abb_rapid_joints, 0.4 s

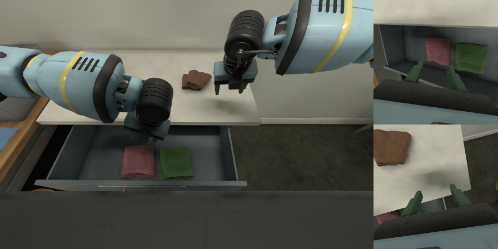R joints 132 30 -104 100 -98 82 -107, 561 -148 894, 25 -13 -96, -4 -99 13, 69. L joints 125 24 -107 118 84 -97 85, 410 143 831, 6 38 -92, -15 -91 -38, 58. Torso joints 361. Base. Head 0 58. Camera 199 0 1247, 53 0 -85, 0 -100 0
T_ROB_R: MoveAbsJ [131.5,29.7,-104.2,100.5,-98.4,82.2,-107.2], vmax, fine, tool0;
T_ROB_R: g_MoveTo 69.1;
T_ROB_L: MoveAbsJ [124.6,24.1,-107.1,117.9,84.3,-96.9,84.8], vmax, fine, tool0;
T_ROB_L: g_MoveTo 57.5;
Set_torso [360.9];
Set_base [0.0,0.0,0.0];
Set_head [-0.1,58.0];

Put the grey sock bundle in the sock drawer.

T_ROB_L: MoveAbsJ [128.3,24.9,-103.9,118.1,85.2,-97.7,71.9], vmax, fine, tool0;
T_ROB_L: g_MoveTo 63.5;
Set_base [0.0,0.1,0.0];
Set_head [-0.1,57.9];
